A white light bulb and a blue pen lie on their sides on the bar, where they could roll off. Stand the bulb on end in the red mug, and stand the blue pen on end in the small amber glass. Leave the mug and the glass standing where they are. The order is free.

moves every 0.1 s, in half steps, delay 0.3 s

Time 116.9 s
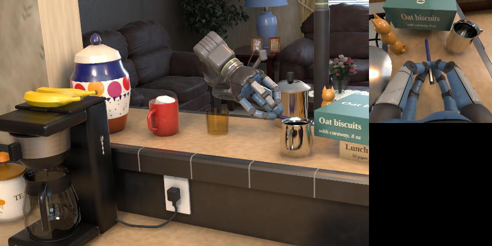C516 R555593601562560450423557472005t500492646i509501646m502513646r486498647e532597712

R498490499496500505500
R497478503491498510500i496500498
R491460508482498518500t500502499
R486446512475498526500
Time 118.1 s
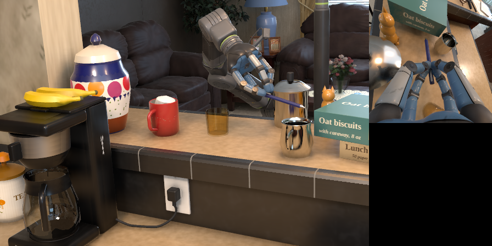C516 R549578605545562436412521459005t500492646i509501646m502513646r486498647e530589722

R466474529484496545500
R463476531486496546500
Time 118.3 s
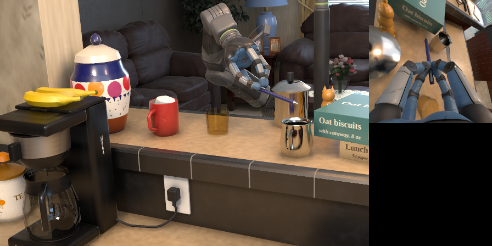C516 R546575608537562431410507457005t500492646i509501646m502513646r486498647e528587727

R463476531490496547500
R463480531492496548500
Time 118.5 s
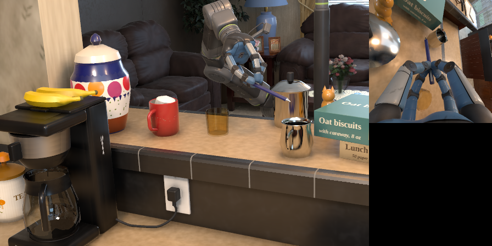C516 R542573610530563428411492456005t500492646i509501646m502513646r486498647e528585731

R463480531496496549500
R463484531498496549500
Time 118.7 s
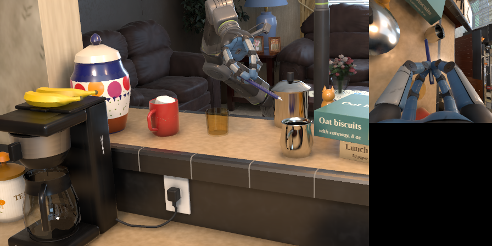C516 R539571613523563425413478456005t500492646i509501646m502513646r486498647e527583735

R464484529500496548500
R464486529502496549500
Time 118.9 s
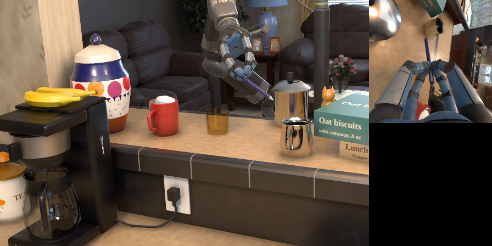C516 R536569615514563424418465455005t500492646i509501646m502513646r486498647e527581738

R464488529504496547500
R466490529506496548500
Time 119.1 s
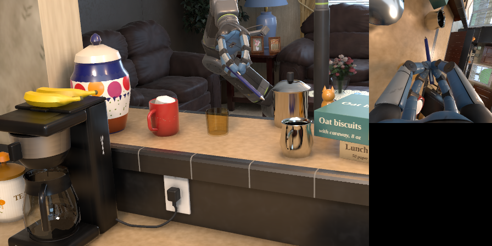C516 R532567618506564423424453455005t500492646i509501646m502513646r486498647e528579741

R467492527511494547500
R469494526513494548500
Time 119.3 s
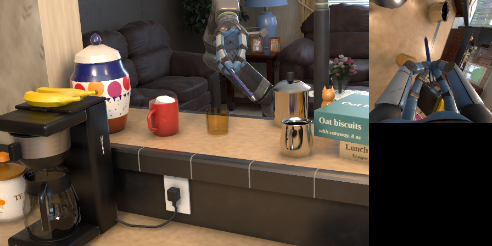C516 R529566620498564423432442454005t500492646i509501646m502513646r486498647e529577744

R470498522516494544500e522478517
R473502521515496540500e520480517
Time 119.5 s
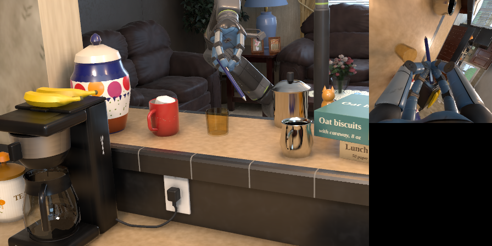C516 R525565623488564424444432452005t500492646i509501646m502513646r486498647e530575747

R478506516513498531500
R486506512508498521500
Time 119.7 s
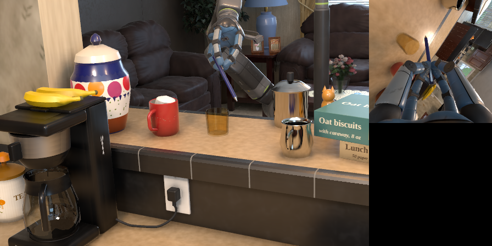C516 R522565625482565426453428449005t500492646i509501646m502513646r487498647e531574748

R491506508505500512500
hold
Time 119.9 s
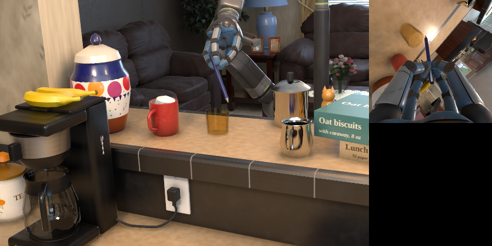C516 R519565627473565429465425444005t500492646i509501646m502513646r487498647e533572750

R499502502501500502500
hold
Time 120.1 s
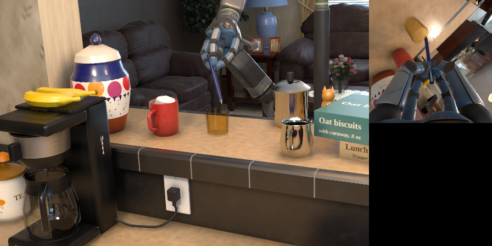C516 R518565628470565430470424442005t500492646i509501646m502513646r487498647e533571751

hold
hold
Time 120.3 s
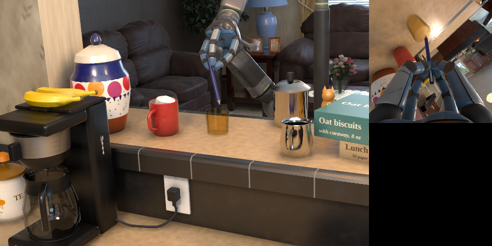C516 R518566629469565431471424442005t500492646i509501646m502513646r487498647e533571751

R497506497
R494516494
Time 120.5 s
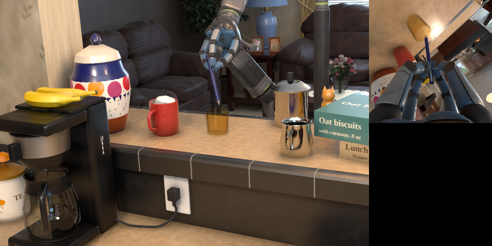C516 R517566629469565431471424442005t500492646i509501646m502513646r487498647e533571751

R490534491
R491548489
R493558489
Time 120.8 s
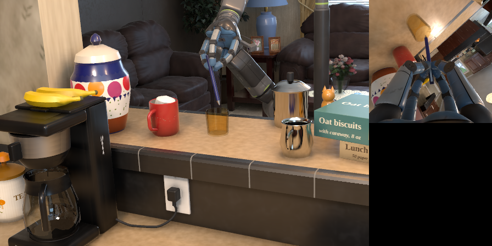C516 R517566629469565431471424442005t500492646i509501646m502513646r487498647e533571751

R498562491
R502558494
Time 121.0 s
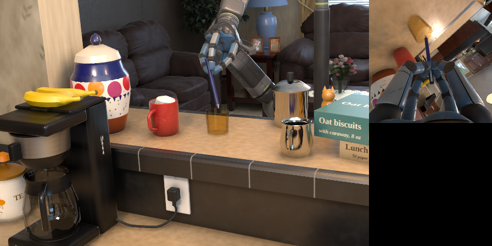C516 R517569628469565431471424442005t500492646i509501646m502513646r487498647e533572751

R502550494
R501540496
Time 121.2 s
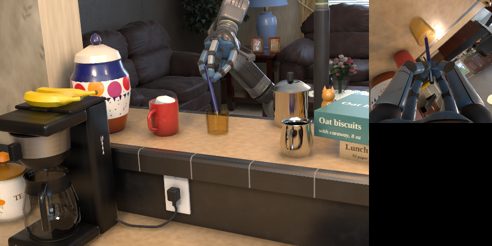C516 R516576627469565431471424442005t500492646i509501646m502513646r487498647e530573753

R501532496
R501524498
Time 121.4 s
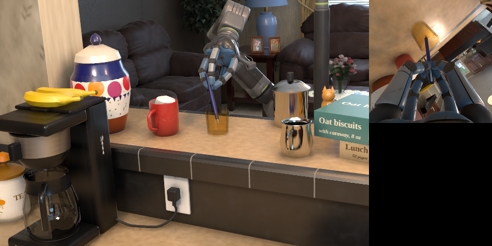C516 R516580626469565431471424442005t500492646i509501646m502513646r487498647e529574754

R501516498
hold
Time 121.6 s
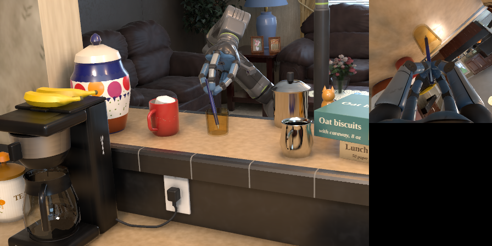C516 R516583626469565431471424442005t500492646i509501646m502513646r487498647e529575754

hold
hold
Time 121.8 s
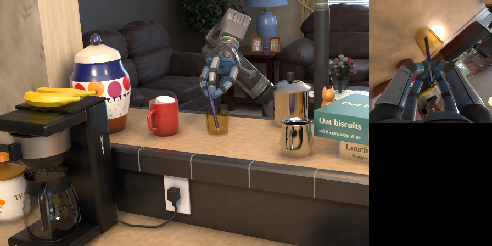C516 R516585626469565431471424442005t500492646i509501646m502513646r487498647e528575755

hold
Rt500498500i500500499m498499499r501502499
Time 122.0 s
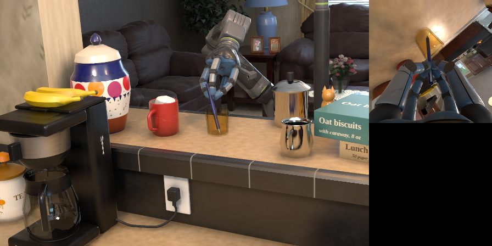C516 R516585626469565431471424442005t500492646i509501646m502513646r487498647e528575755

Rt500483502i515500502m498512501r488502501
Rt500470502i532500502m498525501r475502501
Rt500471500i535500500m499529500r475502500
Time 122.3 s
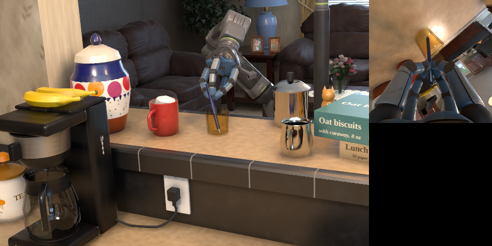C516 R516585626469565431471424442006t500492646i509501646m502513646r487498647e528575755

Rt500478499m500523500r477501500
hold
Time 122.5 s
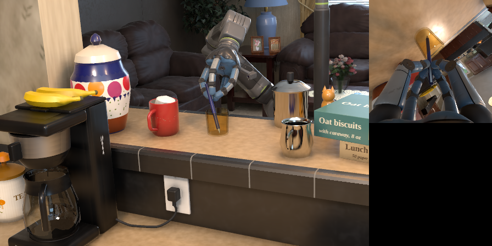C516 R516585626469565431471424442020t500483647i515501647m500518647r482499647e528575755

Ri505499500
hold
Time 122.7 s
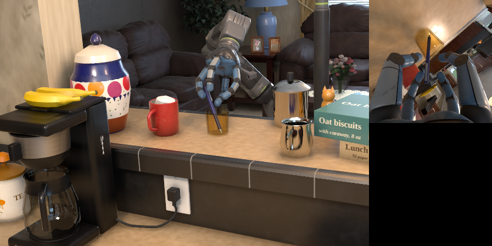C516 R516585626469565431471424442058t500462647i537501648m500537647r465500647e528575755

hold
Ri500499500
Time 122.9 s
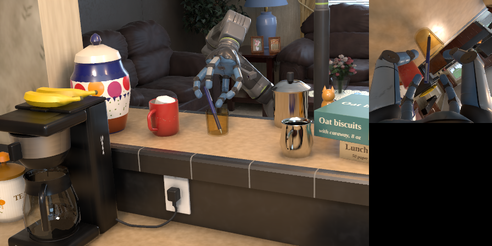C516 R516585626469565431471424442073t500455647i545501647m500544647r456500647e528575755

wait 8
R501496502
R502490507
R506478514
R510464522
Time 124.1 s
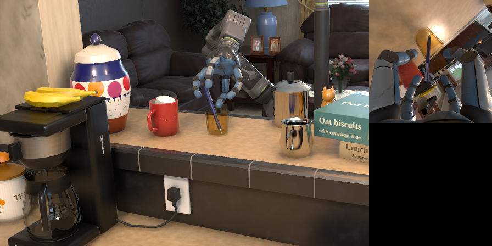C516 R516585626469565431471424442074t500455647i546500647m500545647r455500647e528575755

R516452530
R516446536
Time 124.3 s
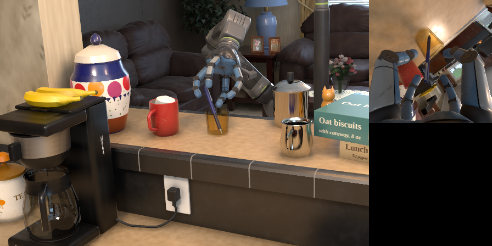C516 R517585626469565431471424442074t500455647i546500647m500545647r455500647e528575755

R520436544
R524426551
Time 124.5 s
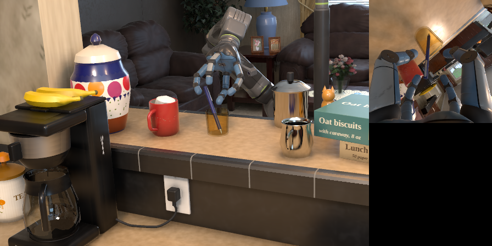C516 R518581628469565431471424442074t500455647i546500647m500545647r455500647e529574756

R528416561
R532410566
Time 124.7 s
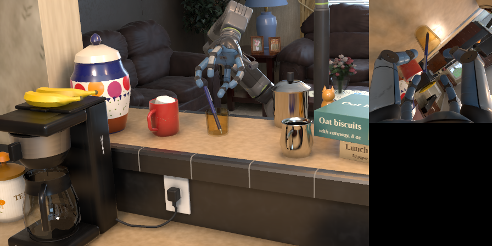C516 R519578631469565431471424442074t500455647i546500647m500545647r455500647e530573757

R529420563
R523438549
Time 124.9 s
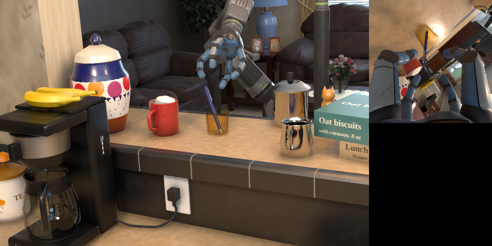C516 R520572635469565431471424442074t500455647i546500647m500545647r455500647e531572759

R514462529500500500500
R506482514
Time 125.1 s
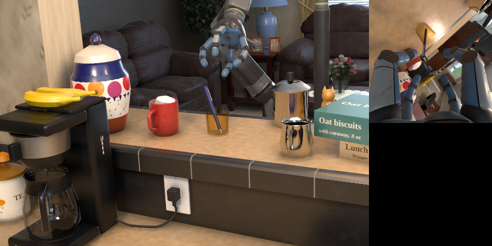C516 R524562642469565431471424442074t500455647i546500647m500545647r455500647e534570762

R503494505
hold
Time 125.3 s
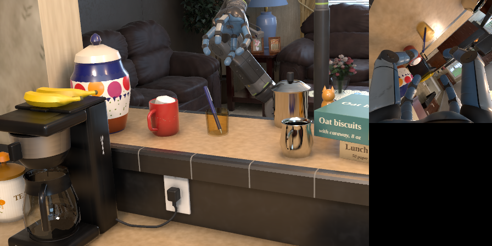C516 R526557646469565431471424442074t500455647i546500647m500545647r455500647e535569763

hold
hold
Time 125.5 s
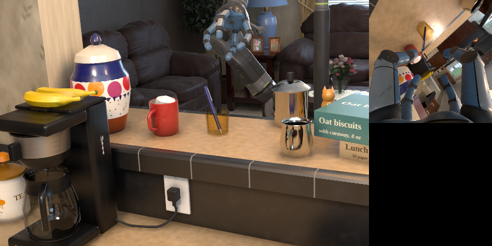C516 R526555647469565431471424442074t500455647i546500647m500545647r455500647e535569764

hold
hold
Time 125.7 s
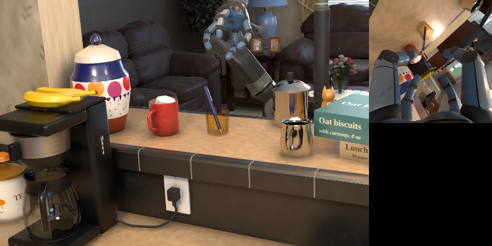C516 R526555647469565431471424442074t500455647i546500647m500545647r455500647e535569764

hold
hold
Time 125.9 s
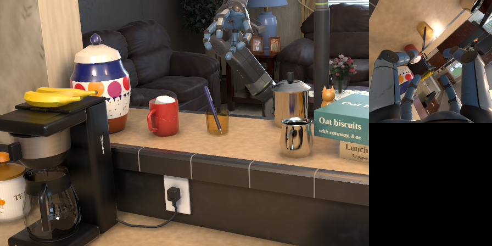C516 R526555647469565431471424442074t500455647i546500647m500545647r455500647e535569764

hold
hold
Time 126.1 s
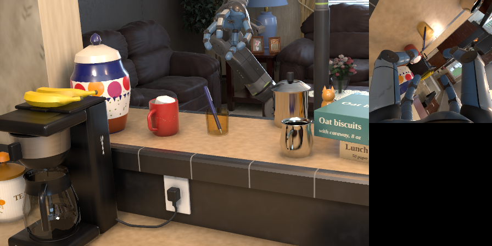C516 R526555647469565431471424442074t500455647i546500647m500545647r455500647e535569764

hold
hold
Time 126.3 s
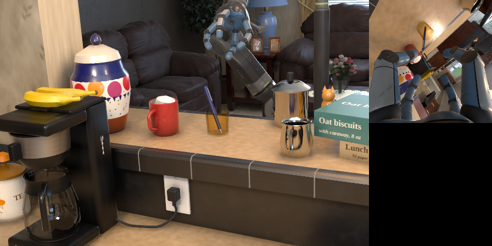C516 R526555647469565431471424442074t500455647i546500647m500545647r455500647e535569764

done
